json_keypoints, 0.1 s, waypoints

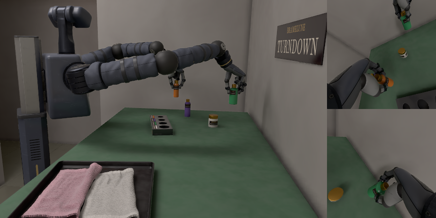R 752 -312 200, 0 0 -100, 98 -19 0, 33, tips 15 22 124, 24 70 126, 7 70 125, -10 42 56, -22 41 51. L 589 -45 198, 0 0 -100, -98 18 0, 21, tips 15 -28 124, 24 -63 125, 6 -64 125, -10 -43 56, -22 -42 50. Base. Camera -155 -1375 404, 44 87 -21, 89 -45 1
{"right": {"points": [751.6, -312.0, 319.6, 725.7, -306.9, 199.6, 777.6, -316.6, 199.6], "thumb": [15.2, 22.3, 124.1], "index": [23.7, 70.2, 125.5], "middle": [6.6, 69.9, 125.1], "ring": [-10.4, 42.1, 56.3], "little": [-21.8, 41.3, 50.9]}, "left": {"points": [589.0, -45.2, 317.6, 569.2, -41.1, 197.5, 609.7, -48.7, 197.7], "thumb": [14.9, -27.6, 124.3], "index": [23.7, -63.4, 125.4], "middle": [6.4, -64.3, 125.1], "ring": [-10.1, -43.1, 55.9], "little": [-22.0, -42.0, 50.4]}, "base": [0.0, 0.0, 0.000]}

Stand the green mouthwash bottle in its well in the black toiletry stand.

{"right": {"points": [752.3, -309.9, 320.3, 733.1, -306.5, 200.3, 770.9, -313.2, 200.2], "thumb": [16.0, 34.5, 121.7], "index": [22.9, 64.1, 124.4], "middle": [6.4, 65.3, 123.7], "ring": [-10.1, 42.0, 56.5], "little": [-21.2, 40.8, 51.8]}, "left": {"points": [589.6, -44.5, 317.6, 576.2, -41.4, 197.6, 603.2, -46.2, 197.6], "thumb": [16.5, -40.5, 121.3], "index": [22.6, -56.6, 123.5], "middle": [6.0, -59.5, 123.8], "ring": [-10.2, -43.3, 55.8], "little": [-21.2, -41.1, 51.0]}, "base": [-7.4, 0.2, -0.068]}
